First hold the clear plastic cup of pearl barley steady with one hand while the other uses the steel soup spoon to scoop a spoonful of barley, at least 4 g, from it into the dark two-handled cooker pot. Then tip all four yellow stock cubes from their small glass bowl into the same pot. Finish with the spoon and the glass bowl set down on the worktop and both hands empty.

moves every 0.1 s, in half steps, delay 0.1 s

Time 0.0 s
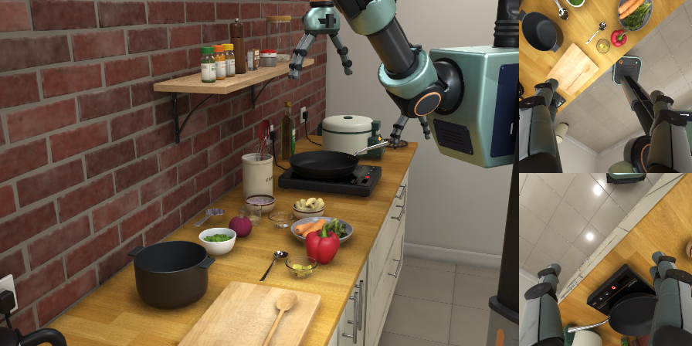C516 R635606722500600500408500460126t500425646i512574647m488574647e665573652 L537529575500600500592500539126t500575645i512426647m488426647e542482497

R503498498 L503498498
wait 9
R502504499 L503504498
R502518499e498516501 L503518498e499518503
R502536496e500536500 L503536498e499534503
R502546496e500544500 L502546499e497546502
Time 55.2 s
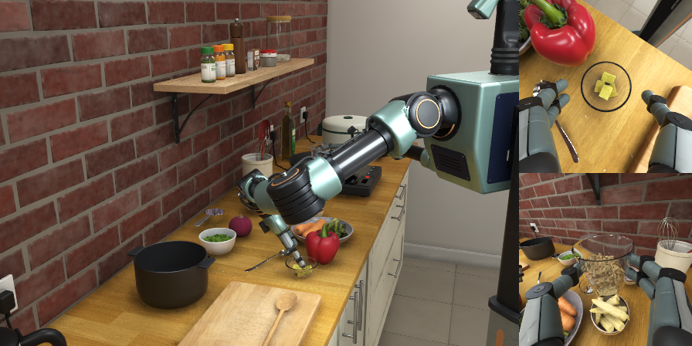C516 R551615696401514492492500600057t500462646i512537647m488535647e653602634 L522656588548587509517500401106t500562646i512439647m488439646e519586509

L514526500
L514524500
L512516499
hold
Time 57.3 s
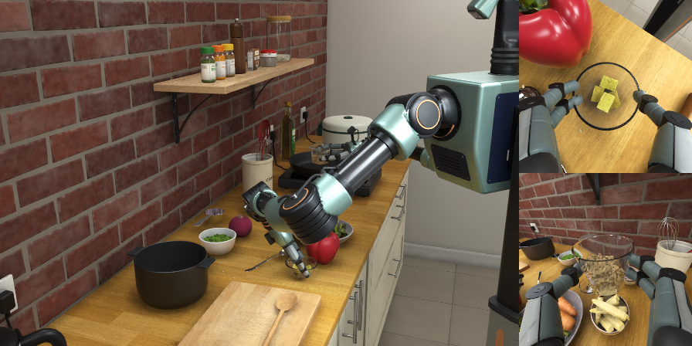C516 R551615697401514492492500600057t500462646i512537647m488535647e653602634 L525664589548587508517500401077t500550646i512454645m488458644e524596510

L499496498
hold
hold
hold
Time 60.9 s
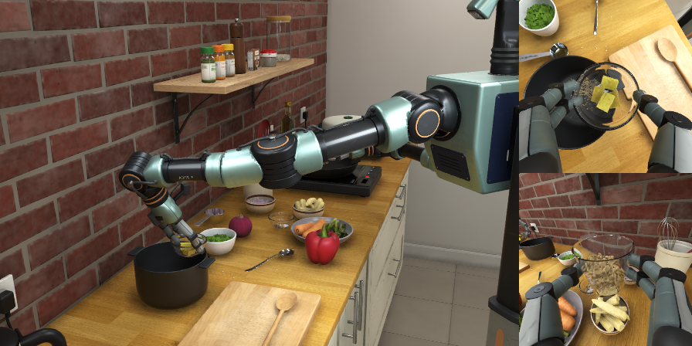C516 R551615696401514492492500600057t500462646i512537647m488535647e653602634 L453629554537588530563500423077t500550645i512454645m488458644e509568518

L474490508477500530500
L472492509477500530500
L472492509477500530500
L471494510477500530500
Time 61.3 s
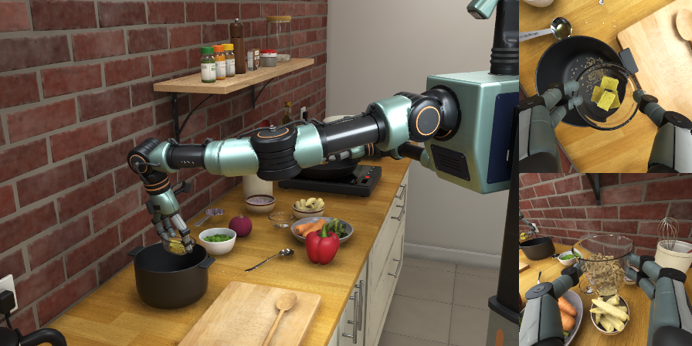C516 R552615696401514492492500600057t500462646i512537647m488535647e653602634 L445629555518597514563499423077t500550645i512454645m488458644e508563516

L469494508477500530500
L474494508477500530500
L483492507476500533500
L494490506476500533500
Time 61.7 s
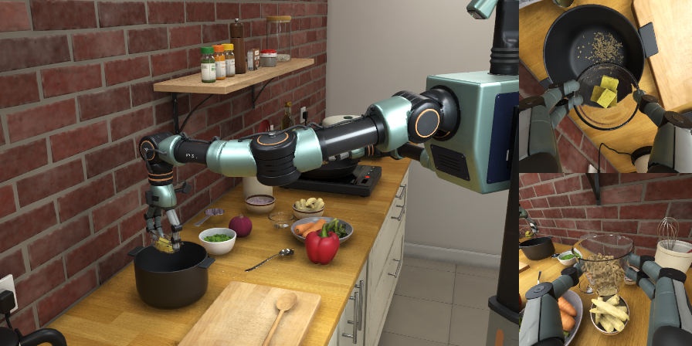C516 R551615697401514492492500600057t500462646i512537647m488535647e653602634 L438628557497600496563499423077t500550645i512454645m488458644e508566517

L506488506477500530500
L513490506477500530500
L518492505477500530500
L518492505477500530500
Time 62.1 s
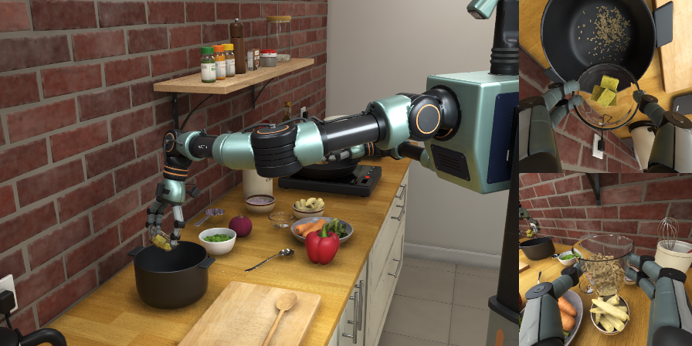C516 R552615696401514492492500600057t500462646i512537647m488535647e653602634 L438627559475595479563500423077t500550645i512454645m488458644e508562515

L518492505477500530500
L516492506478500529500
L516490506477500530500
L518488505477500530500
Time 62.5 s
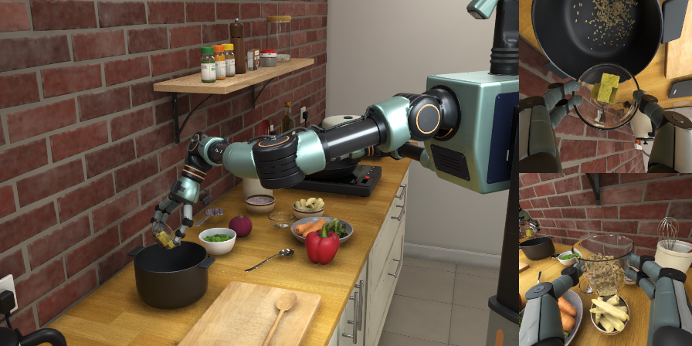C516 R551615697401514492492500600057t500462646i512537647m488535647e653602634 L440626560456582464563500423077t500550645i512454645m488458644e509568515

L519488507475500531500
L517486508475500531500
L517488508477500530500
L517488508475500531500
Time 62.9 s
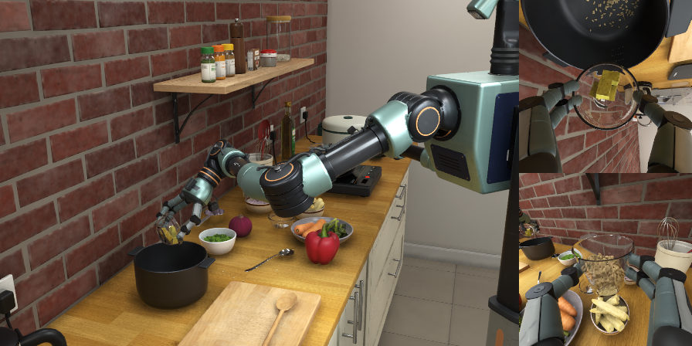C516 R551615697401514492492500600057t500462646i512537647m488535647e653602634 L442623562440564451564500423077t500550645i512454645m488458644e514584519

L517488508475500531500
L517486508475500531500
L517486508475500531500
L514484507475500531500
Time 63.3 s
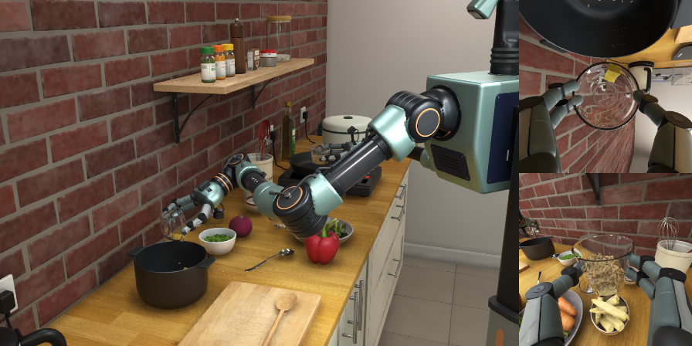C516 R551615697401514492492500600057t500462646i512537647m488535647e653602634 L445621564429540442564500423077t500550645i512454645m488458644e521599526

L514484507475500531500
L516486506477500530500
L512490504484500520500
hold
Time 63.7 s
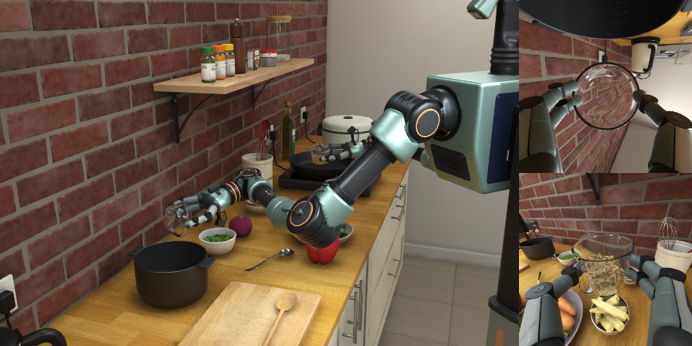C516 R551615697401514492492500600057t500462646i512537647m488535647e653602634 L447618566424515437564500423077t500550645i512454645m488458644e529609532

hold
hold
L503496498498500501500
hold
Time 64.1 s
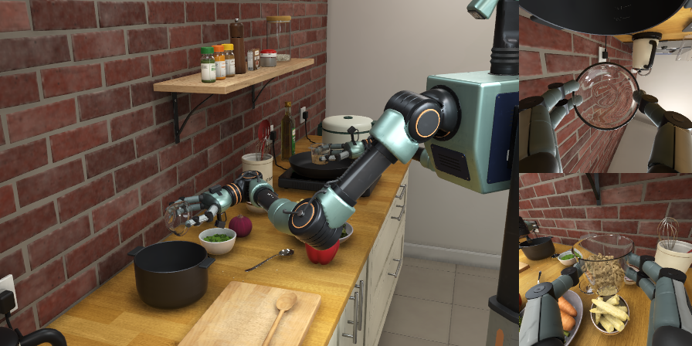C516 R551615696401514492492500600057t500462646i512537647m488535647e653602634 L447618566424513437564500423077t500550645i512454645m488458644e530610533

hold
hold
hold
hold
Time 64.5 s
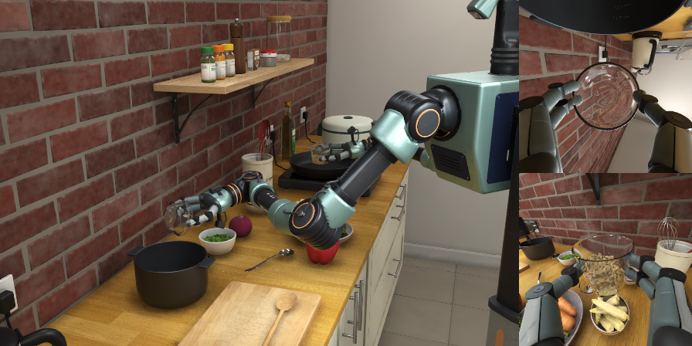C516 R551615697401514492492500600057t500462646i512537647m488535647e653602634 L447618566423512437564499423077t500550645i512454645m488458644e531610533

hold
L526508499508510490500
L549518501514520478500
L561522498516522473500
